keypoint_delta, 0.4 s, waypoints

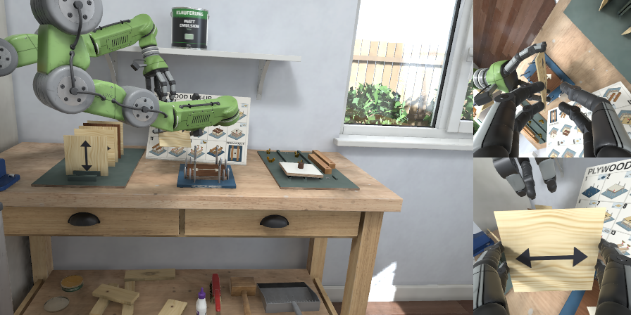R -205 261 1280, -72 36 59, 67 17 72, 126, tips 18 -77 144, 18 76 145, -18 76 145, -18 -78 144. L -248 167 1317, 32 93 -17, -68 35 65, 23, tips 18 19 146, 18 -20 147, -18 -20 146, -18 19 146. Base. Camera 1323, 2 27 96, 100 -6 0

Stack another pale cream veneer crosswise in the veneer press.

R525481521531578444489538472t500507502i500488504m500488504r500512505 L394527471499502531485510505t500501500i500500500m500500501r500501500 B500500500
